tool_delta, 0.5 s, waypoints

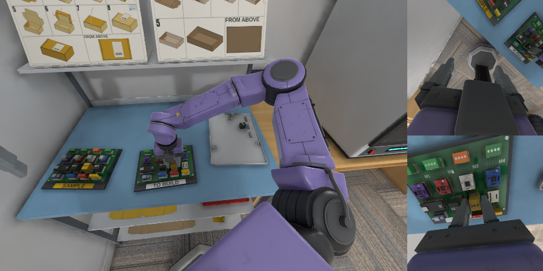R -120 524 326, 0 100 0, 99 0 16, 30. L -397 261 119, 0 100 0, 82 0 58, 94. Base. Head -35 48. Camera 571, 0 74 67, 100 0 0

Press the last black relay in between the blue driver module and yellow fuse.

R502502480500500499499 L500500500 B500500500
